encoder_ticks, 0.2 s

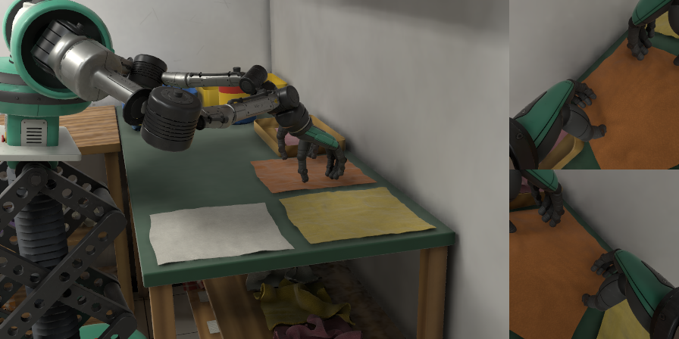R joints 58 57 -60 97 49 -55 38, 587 -259 27, 0 4 -100, 100 7 0, 50, tips 15 14 124, 21 79 126, 4 79 125, -12 80 122, -28 82 109. L joints 67 4 -66 66 33 -62 37, 614 -95 29, -1 -4 -100, -93 36 -1, 54, tips 15 -14 124, 21 -87 126, 4 -79 125, -12 -80 122, -27 -82 111. Torso joints 222. Base. Camera -88 -1597 533, 34 89 -31, 93 -37 -4
2706,2695,1364,3146,2602,1426,2480,50,15,14,124,21,79,126,4,79,125,-12,80,122,-28,82,109,2812,2096,1298,2801,2425,1344,2474,54,15,-14,124,21,-87,126,4,-79,125,-12,-80,122,-27,-82,111,222,0,0,2048

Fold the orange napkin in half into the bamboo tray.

2699,2691,1362,3138,2594,1436,2481,50,15,14,124,21,80,126,4,79,125,-12,80,122,-27,82,109,2806,2093,1295,2791,2419,1356,2474,51,15,-15,124,21,-84,126,4,-78,125,-12,-80,122,-28,-86,109,222,0,0,2048
